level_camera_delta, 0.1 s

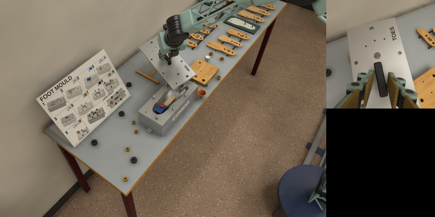R 23 971 1119, -12 86 50, 96 -3 27, 31. Base. Camera 1187, 0 79 62, 100 -1 0

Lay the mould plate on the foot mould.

R498498453498523503478 B500500500
